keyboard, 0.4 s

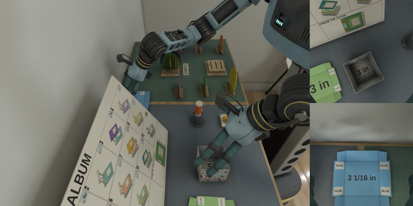R -156 514 610, -57 82 4, 6 0 100, 112, tips 19 -78 124, 19 77 124, -19 78 124, -19 -78 124. L 110 428 292, -51 82 26, 46 0 89, 112, tips 19 94 113, 19 -93 114, -19 -93 114, -19 93 114. Base. Camera 600, -6 71 70, 100 8 0

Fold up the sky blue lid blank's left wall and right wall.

R> d1 f48
